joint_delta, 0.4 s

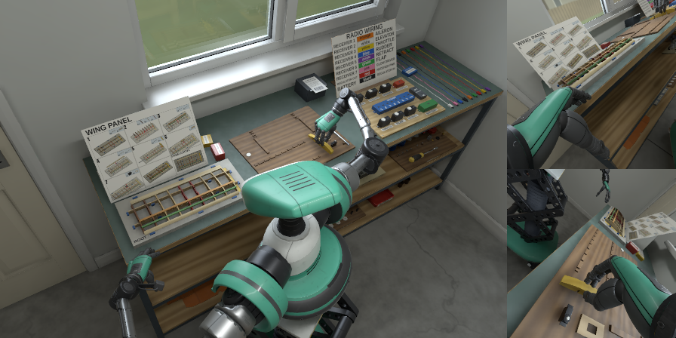R joints 125 110 -108 62 117 -107 -107, 225 -652 912, 0 5 -100, 38 92 5, 11, tips 15 33 124, 24 58 126, 7 60 125, -10 40 59, -21 40 53. L joints 56 86 -66 118 125 -36 -43, 423 205 873, -4 -36 -93, -62 74 -26, 96, tips 15 12 123, 21 -106 124, 4 -106 125, -13 -107 122, -28 -104 102. Torso joints 221. Base. Camera -156 567 2106, 34 -57 -75, -84 -55 4

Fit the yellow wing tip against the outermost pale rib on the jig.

R495497539504492474521489t503518494i498490497m499493497r499502497l500501498 B500500500
